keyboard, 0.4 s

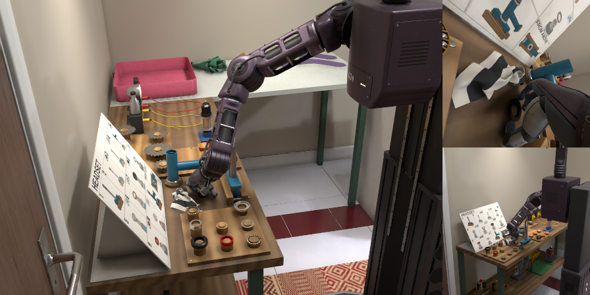R -83 757 1145, 21 94 28, -82 1 58, 29, tips 13 11 91, 13 68 92, 5 36 62, -8 33 56, -18 33 50. Base. Camera 1557, -2 46 89, 100 4 0

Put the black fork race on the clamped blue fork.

> x13 thumb -1 1 0 index 0 -4 0
